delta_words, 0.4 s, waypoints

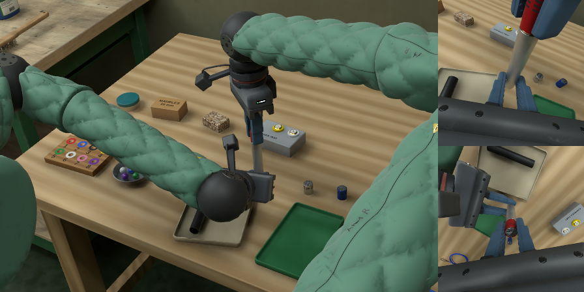R -7 712 985, 0 100 -1, -30 1 95, 19. L -9 812 976, 29 50 81, 94 0 -34, 19. Camera 900, -6 60 80, 99 11 0

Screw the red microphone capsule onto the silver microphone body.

R right 0 cw 40 open 15 L right 0 tipaway 0 close 19
